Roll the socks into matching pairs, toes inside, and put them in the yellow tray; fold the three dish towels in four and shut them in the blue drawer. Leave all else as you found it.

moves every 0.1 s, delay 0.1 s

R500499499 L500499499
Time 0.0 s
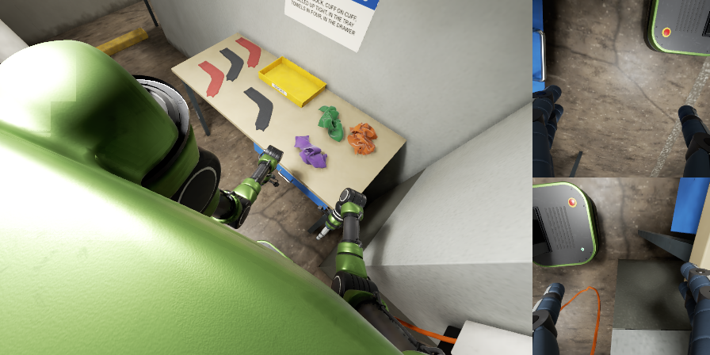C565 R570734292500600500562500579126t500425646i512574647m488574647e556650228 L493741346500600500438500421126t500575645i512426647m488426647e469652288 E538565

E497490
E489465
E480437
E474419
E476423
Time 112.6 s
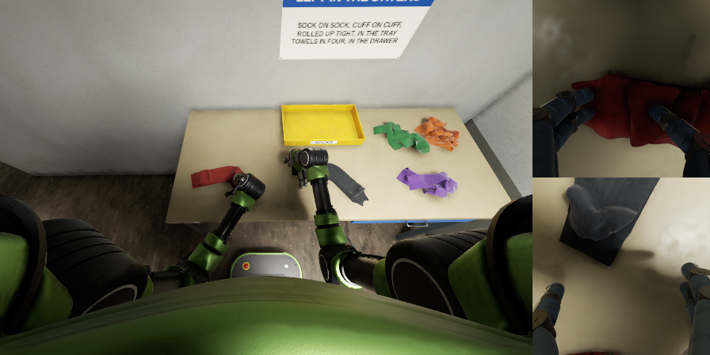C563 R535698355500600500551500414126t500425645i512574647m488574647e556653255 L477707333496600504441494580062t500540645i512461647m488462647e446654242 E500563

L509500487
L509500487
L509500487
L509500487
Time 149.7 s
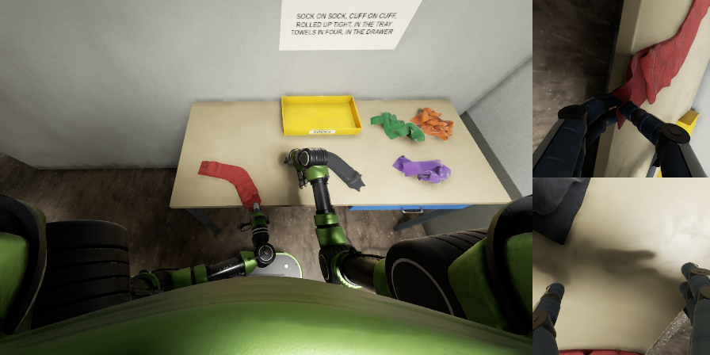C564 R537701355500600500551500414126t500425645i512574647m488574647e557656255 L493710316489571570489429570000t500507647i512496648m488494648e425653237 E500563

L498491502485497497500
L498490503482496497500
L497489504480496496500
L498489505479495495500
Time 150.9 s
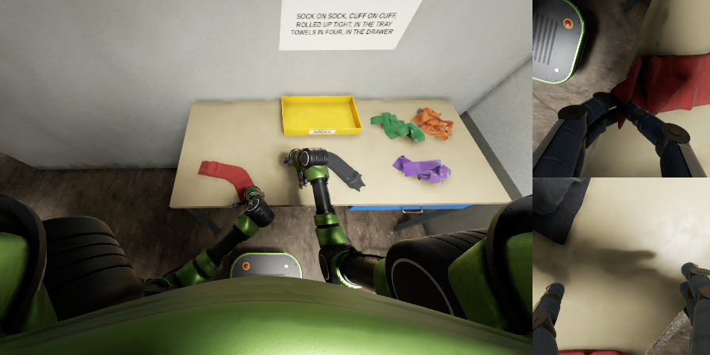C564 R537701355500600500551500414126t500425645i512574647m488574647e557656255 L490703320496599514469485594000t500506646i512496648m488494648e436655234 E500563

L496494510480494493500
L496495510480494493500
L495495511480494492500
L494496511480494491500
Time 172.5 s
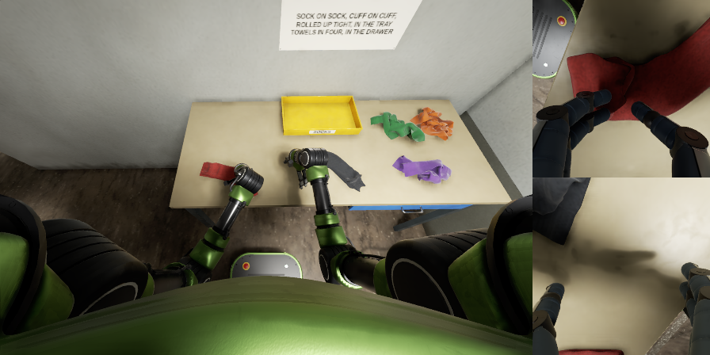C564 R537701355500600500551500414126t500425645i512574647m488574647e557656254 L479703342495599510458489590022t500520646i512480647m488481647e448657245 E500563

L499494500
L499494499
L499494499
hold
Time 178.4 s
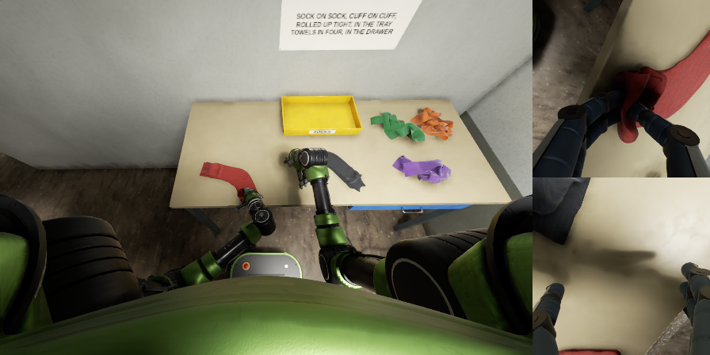C564 R537701355500600500551500414126t500425645i512574647m488574647e557656255 L484709328480588544463452579001t500514646i512496648m488495647e436655235 E500563

Lt500473486
hold
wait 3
L500498500497500499500
L499496501494500498500
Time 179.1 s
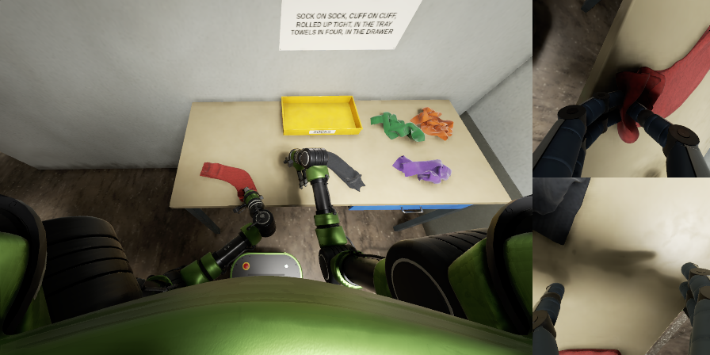C564 R537701355500600500551500414126t500425645i512574647m488574647e557656255 L484709328479587545464450579001t500514646i512496648m488496647e436655235 E500563

L499494502490500495500
L498491503487500494500
L498490503484500492500
L498489504482500491500
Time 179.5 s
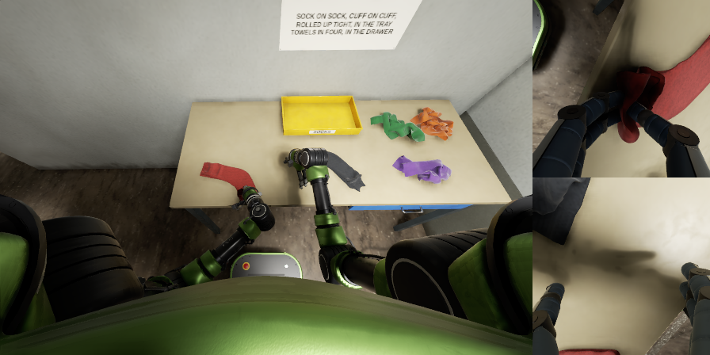C564 R537701355500600500551500414126t500425645i512574647m488574647e557656255 L484708328483592535461461584001t500514646i512496648m488496647e437655235 E500563

L498490505480500491500
L497490505480500491500i500521489
L497490506480500491500
L497490506480501490500
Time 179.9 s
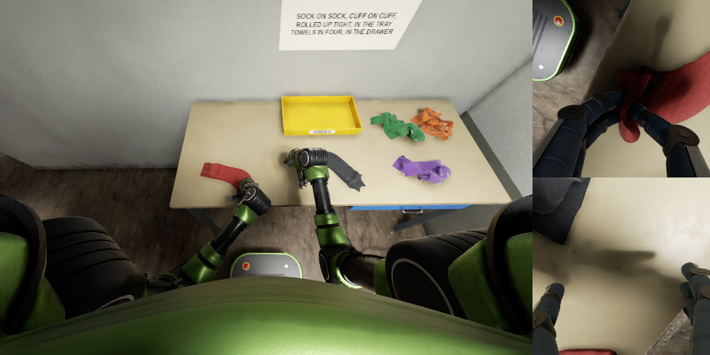C564 R537701355500600500551500414126t500425645i512574647m488574647e557656255 L483705330492599515459483589001t500513646i512495648m488496647e441656237 E500563

L497490507480501490500
L496491507480500490500
L496492507480500491500
L496493507480500491500
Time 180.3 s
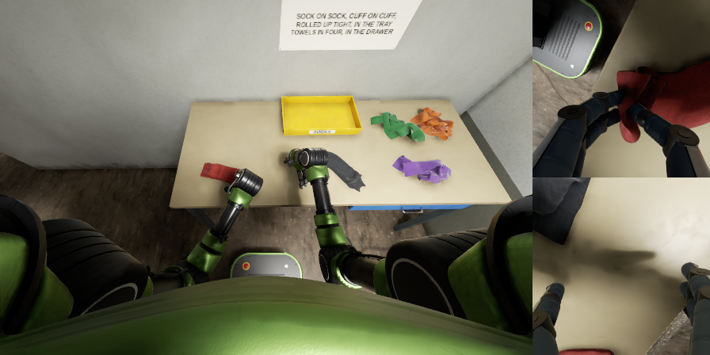C564 R537701355500600500551500414126t500425645i512574647m488574647e557656255 L483702331503600494458507591001t500513646i512495648m488495647e447657242 E500563

L496495508480500491500
L496497508480500490500
L496498508480500490500
L495499509480500490500
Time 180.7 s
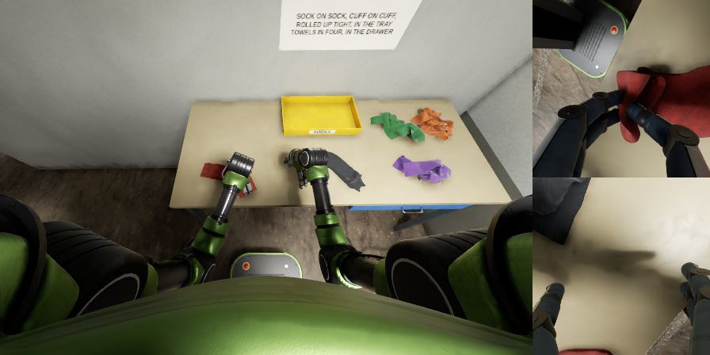C564 R537701355500600500551500414126t500425645i512574647m488574647e557656254 L482701333514594470461533586001t500513646i512495648m488495647e452656255 E500563

L495499509480500491500
L494500510480500491500
L494500511480500491500
L494501511480500490500
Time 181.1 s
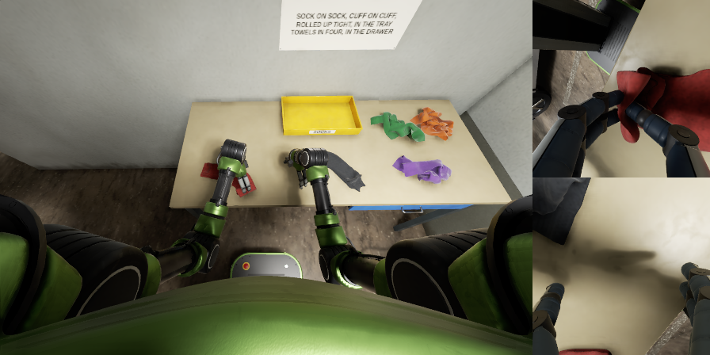C564 R537701355500600500551500414126t500425645i512574647m488574647e557656254 L481701336522585453464552577000t500512646i512495648m488495647e453654264 E500563

L494501512480500490500
L494502512480500490500
L493503514481500491500
L493505514483500492500
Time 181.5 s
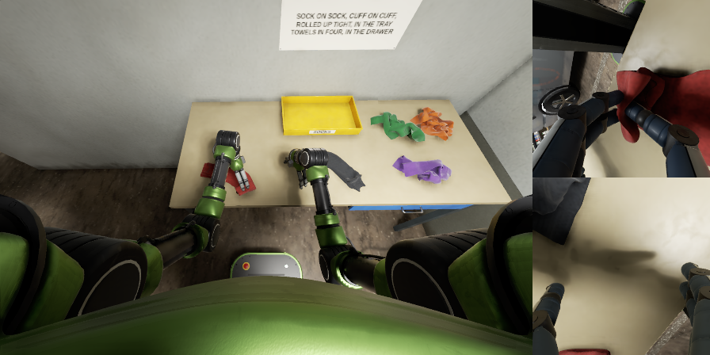C564 R537701355500600500551500414126t500425645i512574647m488574647e557656254 L479701339530570435471571564000t500512645i512494649m488495647e454651277 E500563

L494507513486500494500
L495508509490500495500
L497509506494500497500
L498508502
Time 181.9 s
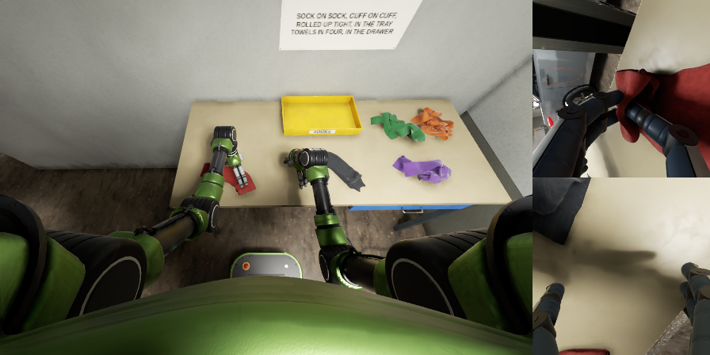C564 R537701354500600500551500414126t500425645i512574647m488574647e557656254 L477703343534557425476582552000t500512645i512494649m488495647e453645289 E500563

hold
L499503500
hold
hold
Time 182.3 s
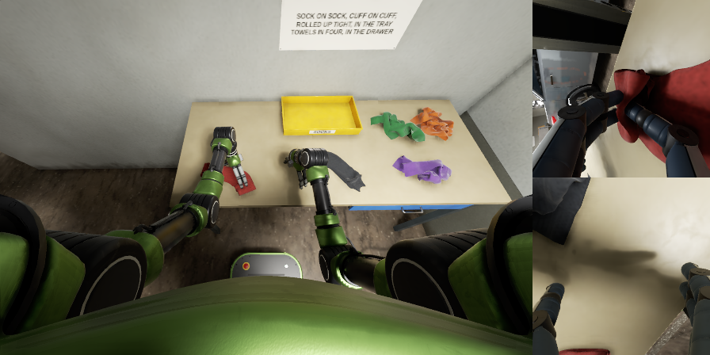C564 R537701354500600500551500414126t500425645i512574647m488574647e557656254 L477705343535556425477583551000t500512645i512494649m488495647e453644292 E500563

hold
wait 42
L500499499506500503500t500478489i500519489m500516491
L500499499513500506500t500490495i500506494m500504495
L500499499519500509500t500505499i500491497m500490498
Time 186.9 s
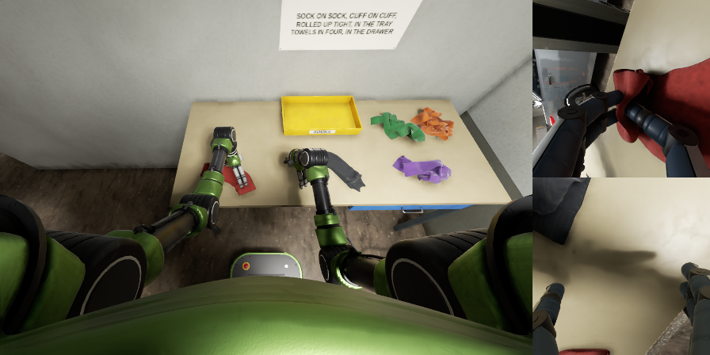C564 R537701354500600500551500414126t500425645i512574647m488574647e557656254 L477705344534558426476581553000t500511645i512494648m488494647e453644291 E500563

L500498498521500510500t500510500i500486498m500486499
L500498498522500510500t500512501i500486499m500486500
L500498499522500510500m500491501
L500498499522500510500t500503501i500496501m500497501
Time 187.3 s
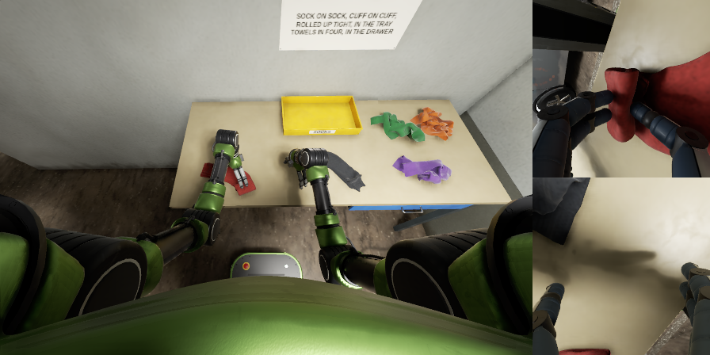C564 R537701354500600500551500414126t500425645i512574647m488574647e557656254 L477705344527576441468565569022t500520645i512481646m488481646e453649281 E500563

L500498499522500510500i500500501
L500499499522500510500t500497500i500502500m500502500
L500500499522500510500t500492497i500506498m500507498
L500500500522500510500t500490497i500508498m500508498
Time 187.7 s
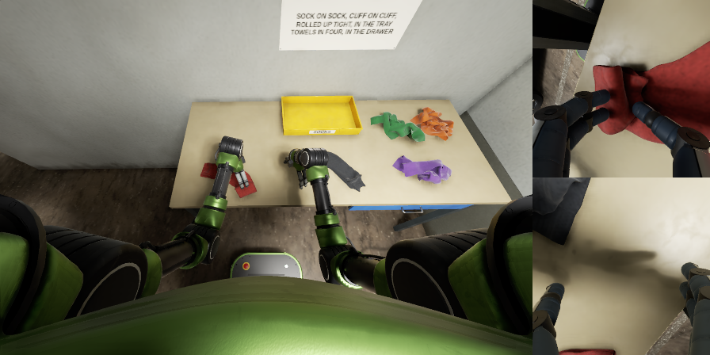C564 R537701355500600500551500414126t500425645i512574647m488574647e557656254 L476706345518590461462543582024t500521645i512480647m488480647e453653269 E500563

L499500500522500510500t500494498i500505499m500505499
L500500500521500510500t500499500i500501500m500501500
L499501500520500510500
L500500500515500507500t500503502i500499501
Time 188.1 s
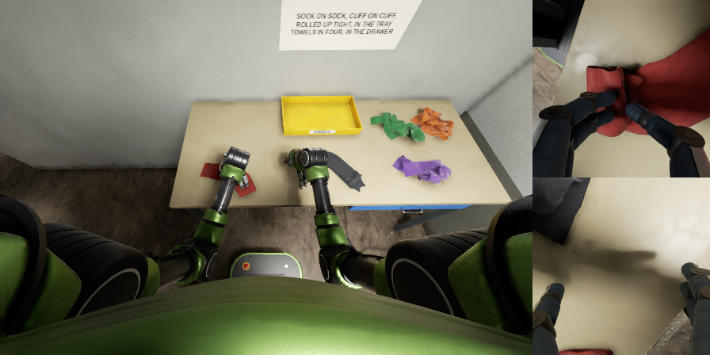C564 R537701355500600500551500414126t500425645i512574647m488574647e557656254 L476706346508598483459519589011t500514643i512485645m488485645e452655259 E500563

Lt500507502i500495501m500494501
Lt500507502
Li500496501
hold
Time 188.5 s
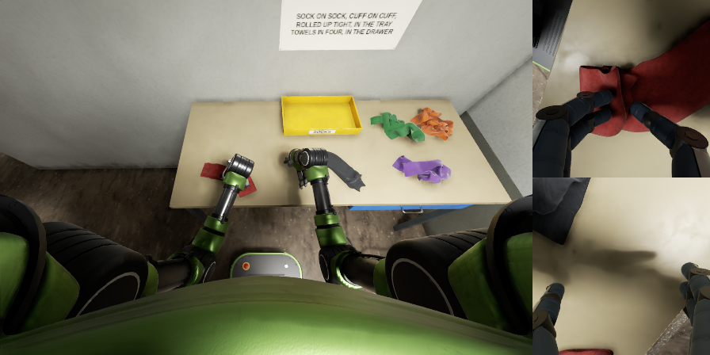C564 R537701355500600500551500414126t500425645i512574647m488574647e557656255 L476706346503600493458508591022t500520645i512481646m488481646e451656253 E500563

hold
L500496498501500501500t500504500i500495500m500496500
L500491498502500501500t500508500i500492500m500492500
L500488498503500501500
L500486499503500501500t500505500i500495500
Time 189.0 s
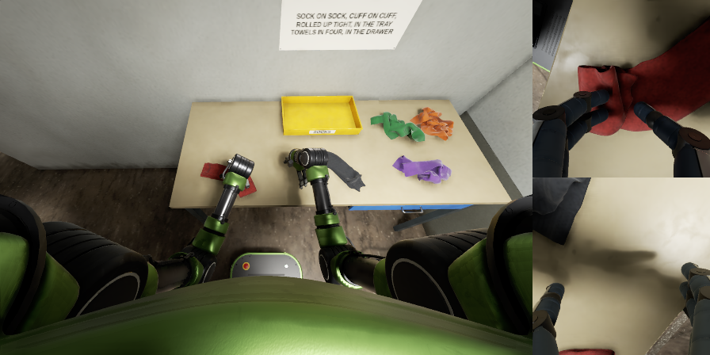C564 R537701355500600500551500414126t500425645i512574647m488574647e557656254 L476705346503600494458507591030t500524646i512477647m488477646e451656253 E500563

L500486499503500501500
L500486499503500502500
L501490496503500502500
L503493493503500502500
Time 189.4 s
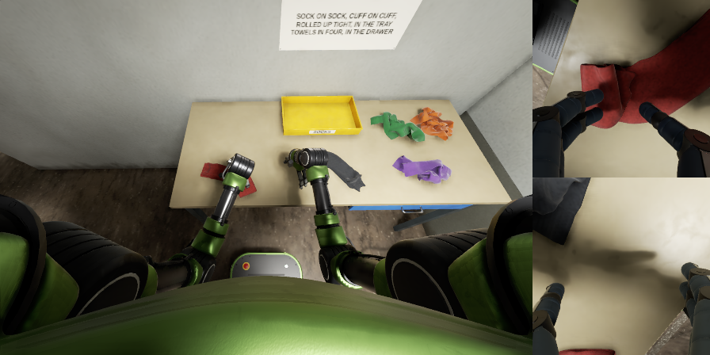C564 R537701355500600500551500414126t500425645i512574647m488574647e557656254 L476701346501600497458503591040t500529646i512472647m488472646e451656252 E500563

L504497491503500501500
L504498490503500501500
L504499490503501501500
L504498490503500501500
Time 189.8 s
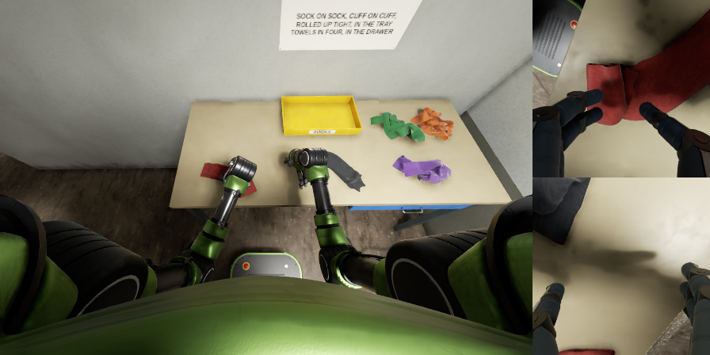C564 R537701355500600500551500414126t500425645i512574647m488574647e557656254 L477700344500600500458500591040t500529646i512472647m488472646e450656249 E500563

L504499489503500501500
L504498489503500502500
L505498489503500502500
L505498489503500502500
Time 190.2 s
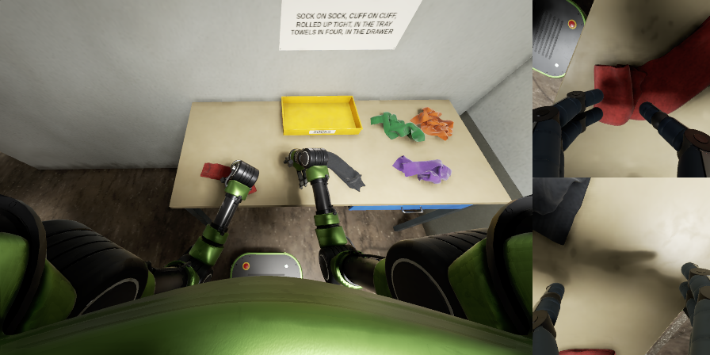C564 R537701355500600500551500414126t500425645i512574647m488574647e557656254 L478699341498600504458496591040t500529646i512472647m488472646e449657246 E500563

L505499489503500501500
L504499490503500501500
L503499493
hold
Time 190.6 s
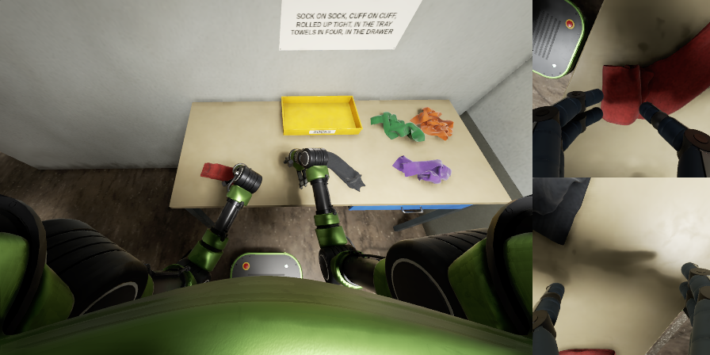C564 R537701355500600500551500414126t500425645i512574647m488574647e557656254 L479699338497600507458492591040t500529646i512472647m488472646e447657243 E500563

hold
hold
hold
Lt500508500i500492500m500491500
L500499501t500516500i500484500m500484500
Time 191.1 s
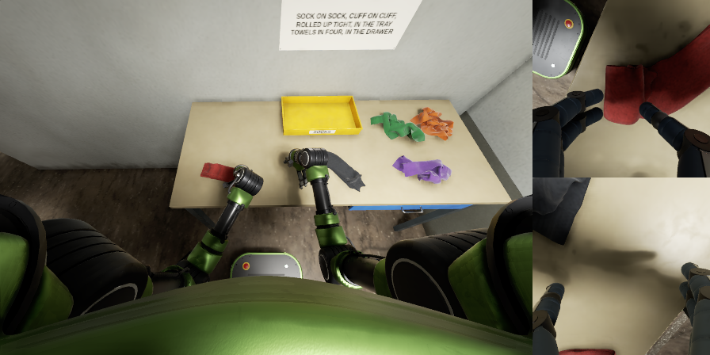C564 R537701355500600500551500414126t500425645i512574647m488574647e557656254 L480699337496600508458491591040t500529646i512472647m488472646e447657243 E500563

hold
L499499502m500490500
L499500502499500499500
L499500502
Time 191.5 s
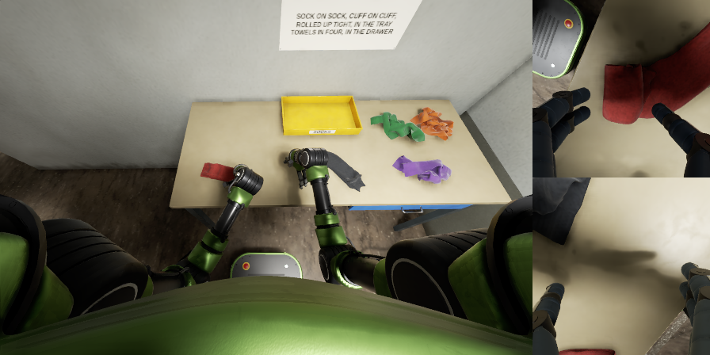C564 R537701355500600500551500414126t500425645i512574647m488574647e557656255 L480699338496600508458492591071t500545646i512457647m488456646e447657243 E500563

L499499502
L499499502
hold
L499499502499500500500
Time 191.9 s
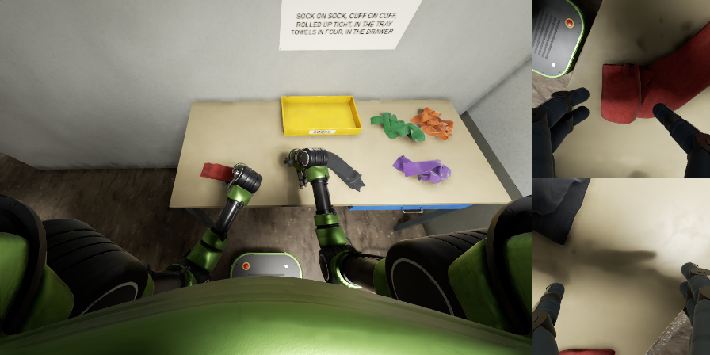C564 R537701355500600500551500414126t500425645i512574647m488574647e557656254 L479699339497600507458493591072t500545646i512456647m488456646e447657244 E500563

L498499502
hold
L498500502
hold
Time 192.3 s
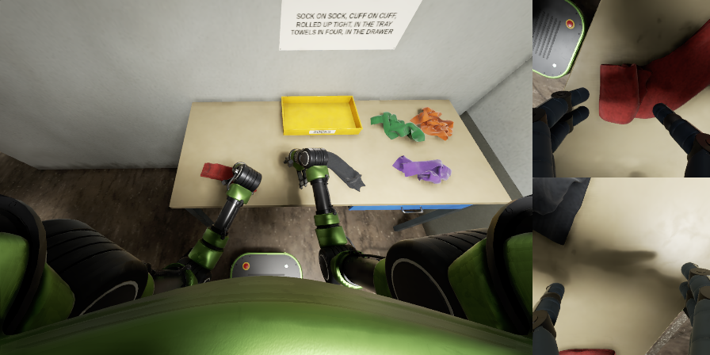C564 R537701355500600500551500414126t500425645i512574647m488574647e557656254 L479699339497600506458494591072t500545646i512456647m488456646e448657245 E500563

hold
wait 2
L500504499t500501500i500499500m500499500
L500509499
L500514499
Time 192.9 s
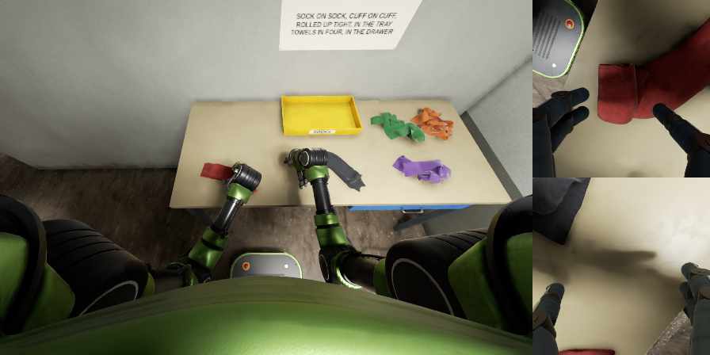C564 R537701355500600500551500414126t500425645i512574647m488574647e557656254 L479699340497600506458494591072t500545646i512456647m488456646e448657245 E500563

L500516498
L500517498
L500516498501500500500
L500517498
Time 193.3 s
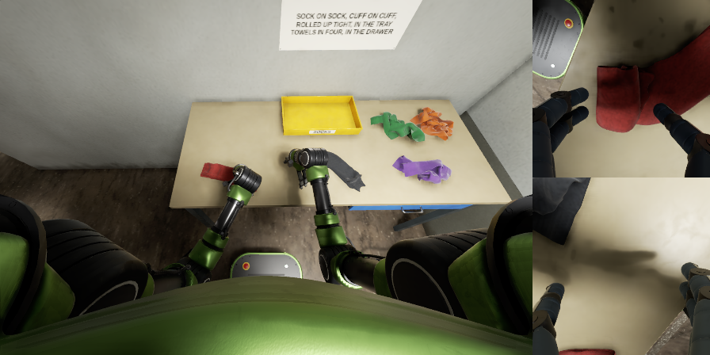C564 R537701355500600500551500414126t500425645i512574647m488574647e557656254 L479704340497600506458494591073t500546646i512456647m488455646e448657244 E500563

L500515499
L500512499
hold
hold
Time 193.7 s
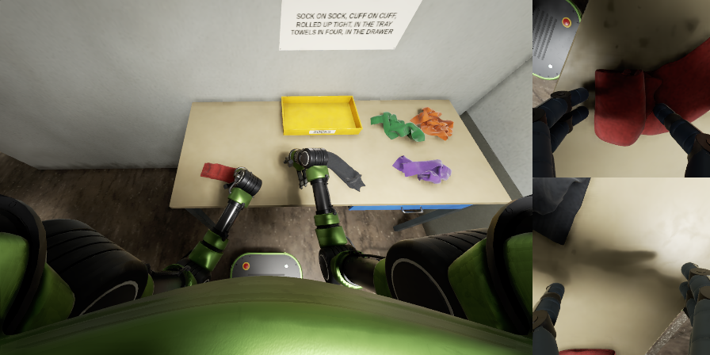C564 R537701355500600500551500414126t500425645i512574647m488574647e557656254 L479709340497600506458493591073t500546646i512456647m488455646e447657244 E500563

hold
hold
L500499498t500496500i500504500m500504500
L501499498501500501500t500495500i500505500m500505500
Lm500505500
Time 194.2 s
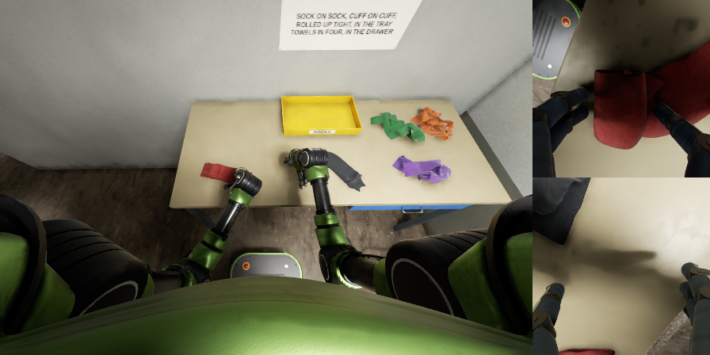C564 R537701355500600500551500414126t500425645i512574647m488574647e557656254 L479710340497600506458493591072t500545646i512456647m488456646e447657244 E500563

L501499498502500501500t500495500i500505500m500505500
Lt500495500i500505500m500505500
L501499497t500495500i500505500m500505500
L501500497501500500500t500495500i500505500m500505500
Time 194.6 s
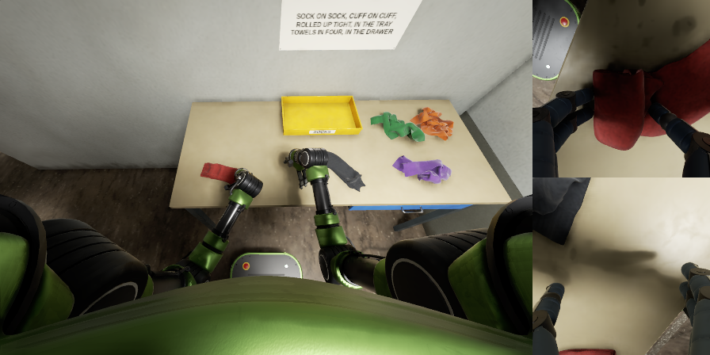C564 R537701355500600500551500414126t500425645i512574647m488574647e557656254 L479709339496600508458491591060t500539646i512462647m488462646e447657243 E500563

Lt500495500i500505500m500505500
L500500497501500501500t500495500i500505500m500505500
L500500498502500501500t500495500i500505500m500505500
L500499497t500495500i500505500m500505500
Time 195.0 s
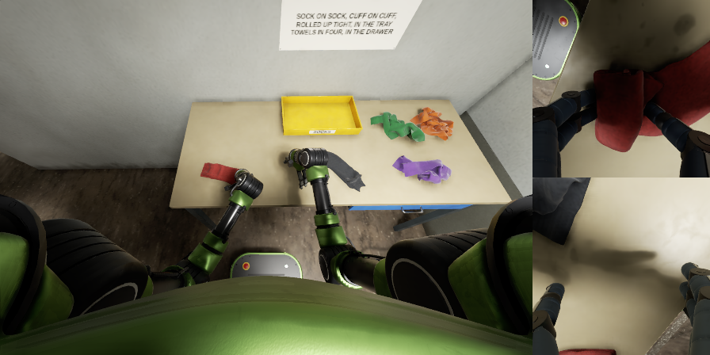C564 R537701355500600500551500414126t500425645i512574647m488574647e557656254 L479710339496600509458490590049t500534646i512467647m488467647e447657243 E500563

L501499498t500495500i500505500m500505500
L501499497502500501500t500494500i500505500m500505500
L502499497503500501500t500494500i500505500m500505500
L502499496505500502500t500494500i500505500m500505500
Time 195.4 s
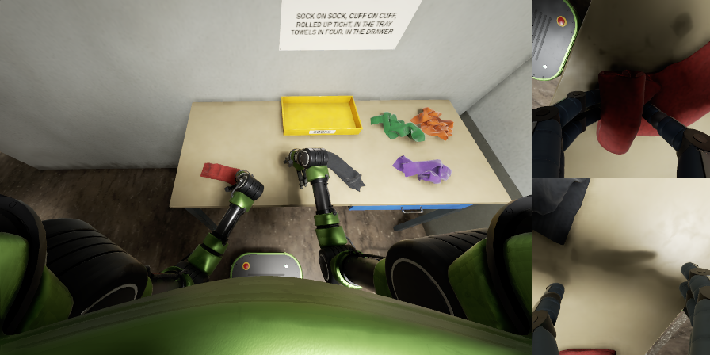C564 R537701355500600500551500414126t500425645i512574647m488574647e557656255 L480709338495599510458488590038t500528646i512473647m488473647e446656242 E500563

L502499495505500502500t500494500i500505500m500505500
L502499495505500502500t500494500i500505500m500505500
L501499495505500502500t500494500i500505500m500505500
L502500495505500502500t500494500i500505500m500505500
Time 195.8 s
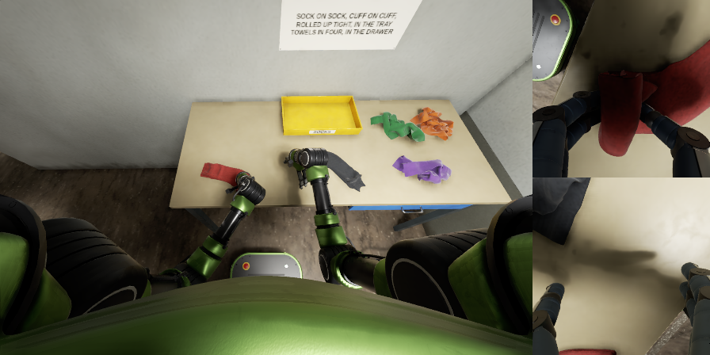C564 R537701355500600500551500414126t500425645i512574647m488574647e557656255 L480709337493599515459483590026t500521646i512478647m488478647e445656240 E500563

L501500496505500502500t500494500i500506500m500505500
L502500496505500502500t500494500i500506500m500505500
L502500495505500502500t500494500i500506500m500505500
L502500495504500502500t500493500i500506500m500506500
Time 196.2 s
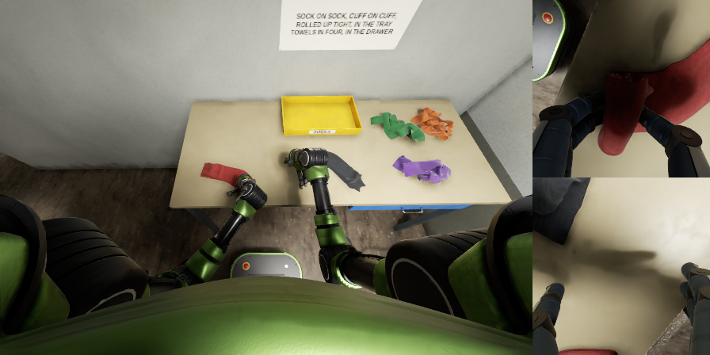C564 R537701355500600500551500414126t500425645i512574647m488574647e557656255 L481709336491597520459478589015t500515646i512483647m488483647e444656238 E500563

L501500495505500503500t500493499i500507499m500506499
L501499496506500504500t500496499i500507499m500507499
L501499496509500504500t500497498i500508499m500507499
L502499496510500505500i500508499
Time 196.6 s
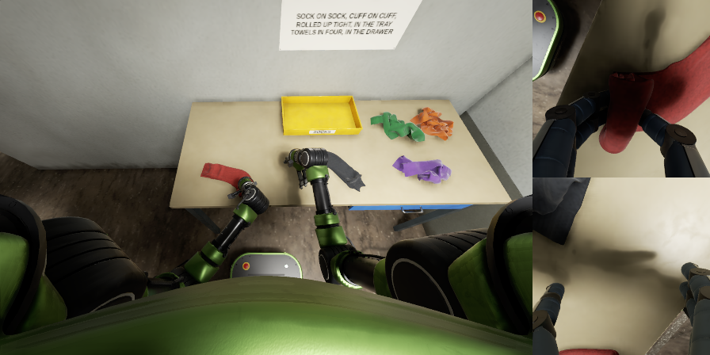C564 R537701355500600500551500414126t500425645i512574647m488574647e557656255 L481709335487596526460471587009t500513647i512487648m488486647e442656237 E500563

L501499496511500505500i500509498m500507499
L501499496512500505500i500509498m500507499
L501499496511500505500t500495498i500504498m500508499
L501499497509501504500t500495498m500508499
